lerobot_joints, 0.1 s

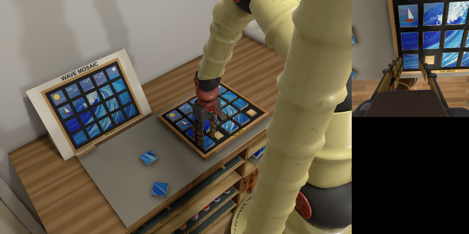R joints -2 21 40 95 0 23 -17, 535 20 73, 0 0 -100, 32 -95 0, 53. Torso joints 263. Base. Camera -160 341 940, 68 -20 -70, -33 -94 -5
{"j1.pos": -2.1, "j2.pos": 20.9, "j3.pos": 40.3, "j4.pos": 95.1, "j5.pos": 0.3, "j6.pos": 23.4, "j7.pos": -16.8, "grip.pos": 40, "t1.pos": 263.1, "forward.pos": 0.0, "left.pos": 0.0, "turn_left.pos": 0.0}

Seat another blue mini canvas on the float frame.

{"j1.pos": -4.5, "j2.pos": 20.0, "j3.pos": 39.5, "j4.pos": 95.2, "j5.pos": 0.2, "j6.pos": 25.1, "j7.pos": -14.2, "grip.pos": 45, "t1.pos": 263.1, "forward.pos": 0.0, "left.pos": -0.1, "turn_left.pos": 0.0}
